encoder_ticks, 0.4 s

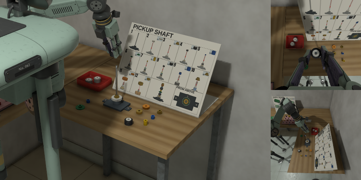R joints -73 111 55 125 71 93 -60, 620 11 233, 37 0 -93, -1 -100 -1, 30. Torso joints 572. Base. Camera -683 -969 953, 73 49 -48, 56 -83 1
1216,3309,2677,3473,2860,3107,1367,30,572,0,0,2048

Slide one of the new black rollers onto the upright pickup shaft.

1235,3327,2681,3531,2848,3083,1278,0,572,0,0,2048
